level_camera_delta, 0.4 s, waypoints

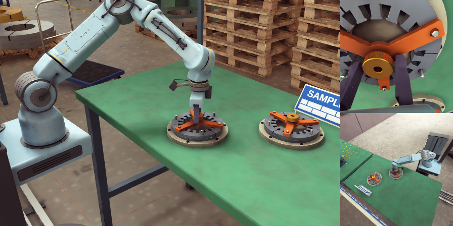R 87 570 1108, 0 100 1, 17 -1 98, 49. Base. Camera 636, -1 46 89, 100 2 0

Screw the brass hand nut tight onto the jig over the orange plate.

R479500493500392499500 B500500500
